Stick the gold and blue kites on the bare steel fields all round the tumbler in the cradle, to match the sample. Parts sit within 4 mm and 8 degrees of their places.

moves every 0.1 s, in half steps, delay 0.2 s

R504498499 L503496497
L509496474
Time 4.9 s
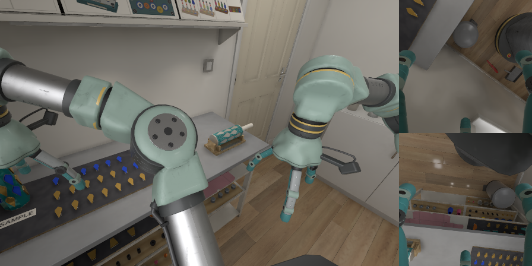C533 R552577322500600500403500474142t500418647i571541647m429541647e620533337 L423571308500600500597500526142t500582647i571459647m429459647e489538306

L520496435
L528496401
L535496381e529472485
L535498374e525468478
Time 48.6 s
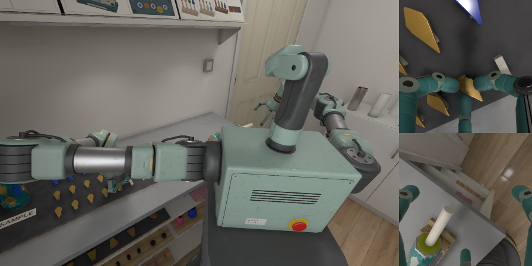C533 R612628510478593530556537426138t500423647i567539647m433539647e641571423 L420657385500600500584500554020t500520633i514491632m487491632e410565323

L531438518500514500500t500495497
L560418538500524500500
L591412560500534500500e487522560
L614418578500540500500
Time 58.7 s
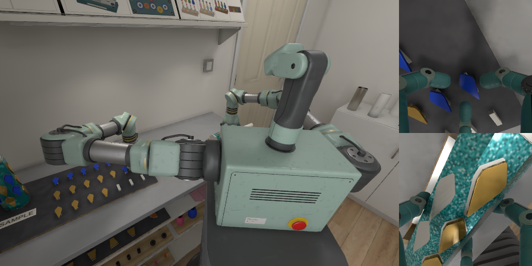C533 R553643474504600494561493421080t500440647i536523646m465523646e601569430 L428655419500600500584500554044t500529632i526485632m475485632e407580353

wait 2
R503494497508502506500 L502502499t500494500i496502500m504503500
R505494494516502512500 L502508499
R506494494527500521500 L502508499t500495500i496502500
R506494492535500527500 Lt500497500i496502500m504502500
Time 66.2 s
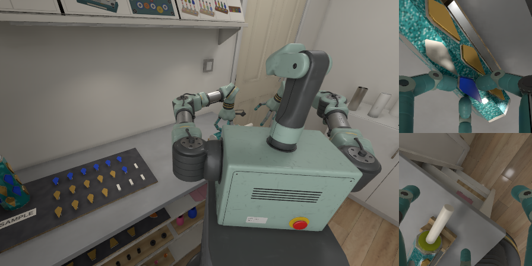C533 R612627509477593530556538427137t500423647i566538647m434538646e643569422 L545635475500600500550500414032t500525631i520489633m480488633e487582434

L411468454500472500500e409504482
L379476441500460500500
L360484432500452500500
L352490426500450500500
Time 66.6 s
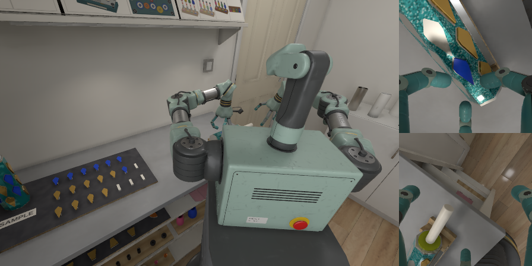C533 R612627509477593530556538427137t500423647i566538647m434538646e643569422 L538630471500600500556500417043t500529632i526486633m475485633e479580432

L349496423498448501500
L349500423498448501500e366522424
L349504423498446501500e368524411
L349508423498446501500e376524402
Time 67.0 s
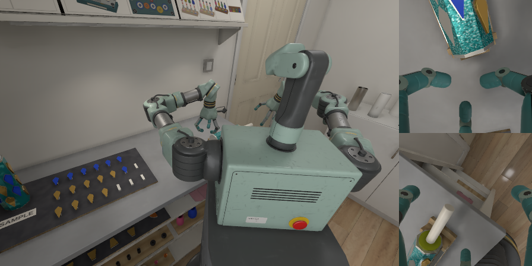C533 R612627509477593530556538427137t500423647i566538647m434538646e643568422 L515628460500600501576500435043t500529632i526486633m474485633e456582424

L347508423498446501500e384516393
L349512423498448501500
L349514423498448501500
L351518424500448500500
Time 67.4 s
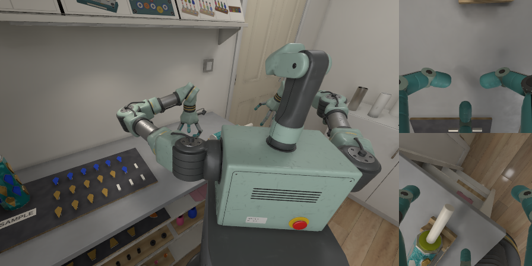C533 R612627509477593530556538427137t500423647i566538647m434538646e642568422 L491630448501600501592500461043t500529632i526486633m474485633e434586408

L351520424501448502500
L351524424499448502500
L351526424499448502500
L353532423498446501500
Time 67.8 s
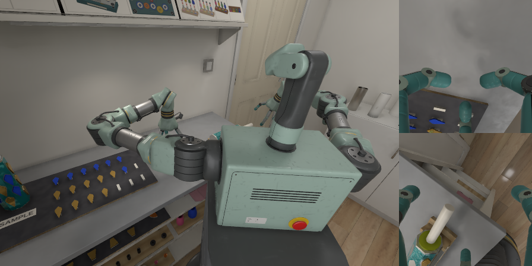C533 R611627509477593530556538427137t500423647i566538647m434538646e642569422 L466633436501600501599499490043t500529632i526486633m474485633e418587385

L354536425500446500500
L356546427500446500500
L359556430501448502500
L378568437501450502500
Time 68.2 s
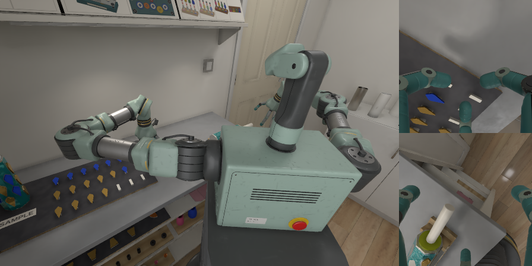C533 R611627509477593530556538427137t500423647i566538647m434538646e642569422 L442639424501600500598500519043t500529632i526486633m474485633e409582361

L405578449501456502500
L437568465501466502500
L466544479
hold
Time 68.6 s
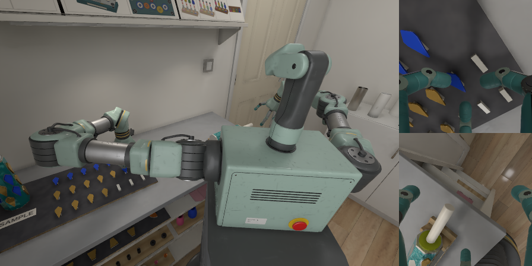C533 R611627509477593530556538427137t500423647i566538647m434538646e642569422 L421649414500600500589500546043t500529632i526486633m474485633e407574346

hold
L501498498
hold
hold
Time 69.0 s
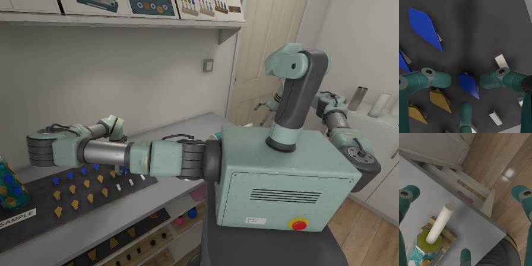C533 R611627509477593530556538427137t500423647i566538647m434538646e642569423 L417655411500600500584500554043t500529632i526486633m474485633e407574345

hold
L504496499
L504496501
hold
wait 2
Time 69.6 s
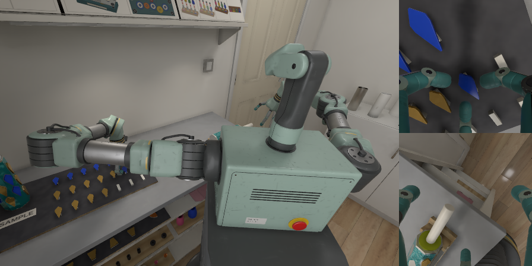C533 R611627509477593530556538427137t500423647i566538647m434538646e642569423 L417655411500600500584500554043t500529632i526486633m474485633e407574345

L503502497500498500500t500495500i495502499m504502500
L503508497502496499500t500494500m504503500
Li495503500m504503500
L501504498t500497500i496503500m504503500
L501500496500498500500t500498500i496503500m505502500
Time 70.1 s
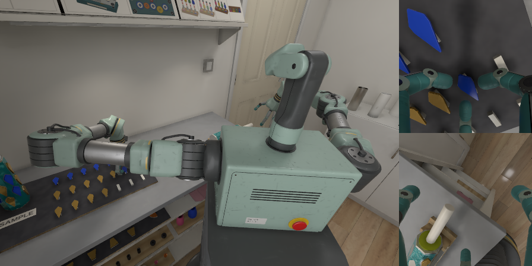C533 R611627509477593530556538427137t500423647i566538647m434538646e642569423 L417656411500600500584500554037t500525632i523487633m477486633e407574345

Lt500498501i495502500m505502500
Lt500497500i495502500m505502500
Lt500497500i495502500m504503500
Lt500496500i500501500m504503500
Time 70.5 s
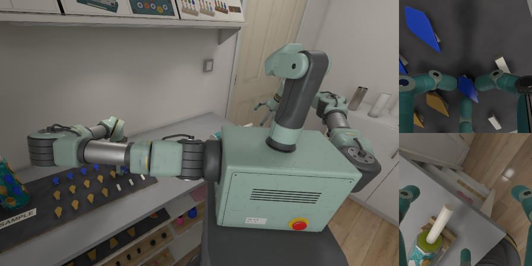C533 R611627509477593530556538427137t500423647i566538647m434538646e642569423 L417657411500600500583500555027t500522632i518490633m482489633e407574345

Lt500496500i500500499m500500499
Lt500500499i498502498m502502498
Lt500499498i494504497m505504496
Lt500497497i491505495m508506495
hold
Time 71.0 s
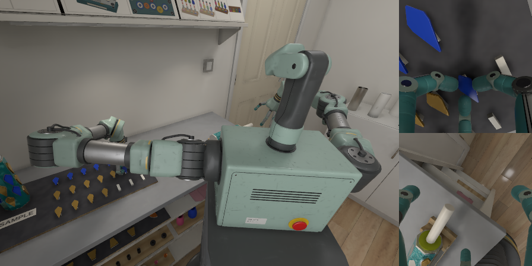C533 R611627509477593530556538427137t500423647i566538647m434538646e642569423 L417657411500600500583500555022t500519633i516490633m484490633e407574345

Li493504496m506505496
Li493505496
L507484502500502500500m504506497
L514464504500506500500
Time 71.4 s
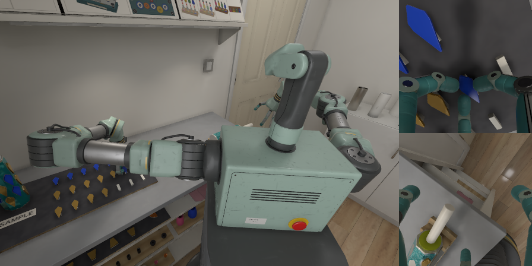C533 R611627509477593530556538427137t500423647i566538647m434538646e642569423 L417657411500600500583500555021t500520632i515490633m486490632e407574345

L531438513500516500500
L559416528500526500500
L591410543500538500500i496505497m504504497
L616414557500544500500
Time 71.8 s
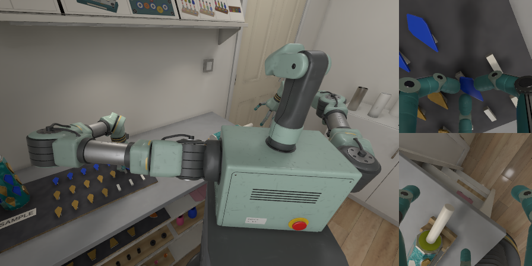C533 R611627509477593530556538427137t500423647i566538647m434538646e642569422 L420651413500600500586500551020t500521633i513491632m486492632e407574345

L633426566500548500500
L643438571500548500500e527554636
L648448574500550500500i498505497m503504497e542550652
L650454573500550500500
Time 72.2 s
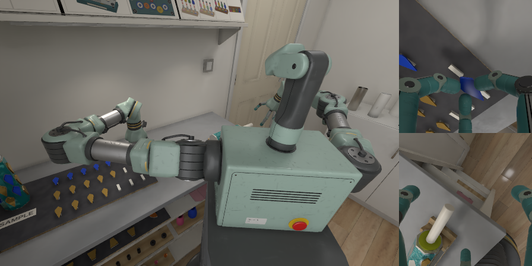C533 R611627509477593530556538427137t500423647i566538647m434538646e642569423 L438638422500600500596500529019t500521633i513491632m487492632e408579355

L652460573500550500500
L652466573500550500500
L652470575500550500500
L654474574500550500500t500493496i498506498m502504499
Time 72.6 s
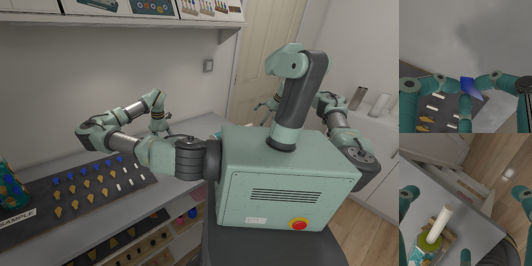C533 R611627509477593530556538427137t500423647i566538647m434538646e642569423 L462631435501600500600499501019t500522633i513492632m487492632e415586379

L655476576500548500500
L654478574502548499500
L655482576502550499500
L654486574502550499500e636486603
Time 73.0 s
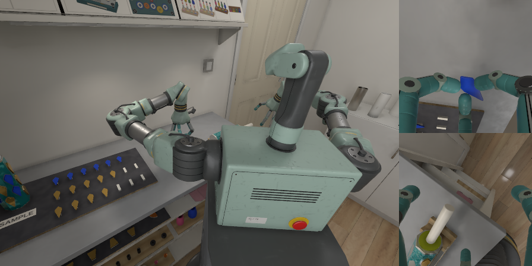C533 R611627509477593530556538427137t500423647i566538647m434538646e642569422 L486628448500600499597499474019t500522633i513492632m487492632e430586403

L654488574502550499500e646482595
L654492574502550499500t500493495m500504498e650486582
L653496577502550499500
L653498577502550499500
